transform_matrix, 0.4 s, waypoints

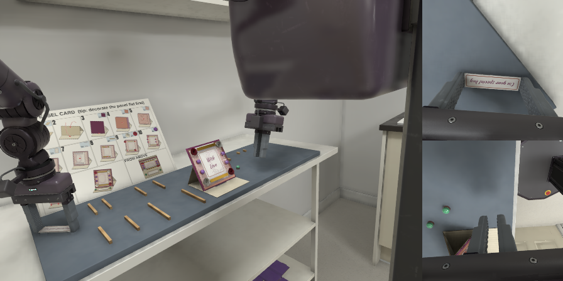R 355 -205 981, 0 26 -97, -100 -1 -1, 12. L 499 339 929, 6 -6 -100, 71 70 0, 76. Base. Camera -128 386 1221, 75 -62 -24, -65 -75 -8
right matrix: 0.013 -1.000 0.003 0.355 -0.965 -0.012 0.261 -0.205 -0.261 -0.006 -0.965 0.981; gripper: 0.012
left matrix: -0.699 0.712 0.064 0.499 0.710 0.702 -0.062 0.339 -0.089 0.002 -0.996 0.929; gripper: 0.076
base: 0.000 0.000 0.000

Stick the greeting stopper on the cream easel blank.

right matrix: 0.013 -1.000 0.003 0.356 -0.965 -0.012 0.262 -0.205 -0.262 -0.006 -0.965 0.981
left matrix: -0.699 0.712 0.063 0.499 0.710 0.702 -0.062 0.339 -0.089 0.001 -0.996 0.943; gripper: 0.072
